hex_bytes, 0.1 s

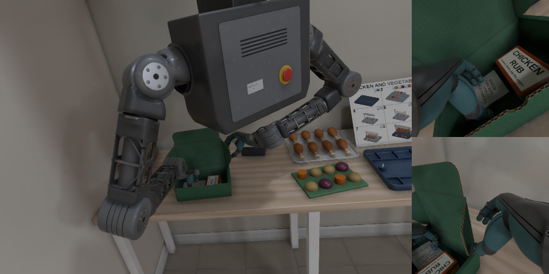R 6 538 962, -68 72 13, -19 -35 92, 49, tips 13 16 124, 24 80 126, 6 80 125, -10 40 66. L -178 659 914, 1 100 10, -13 10 -99, 60, tips 15 -9 124, 24 -84 125, 6 -85 125, -10 -40 66. Base. Camera 680, -8 42 90, 98 18 0

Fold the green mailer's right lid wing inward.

85E8238308008008006EF8008008008008008008008008008008008008008008008008008005E4800800800800800800800800800800800800800800800
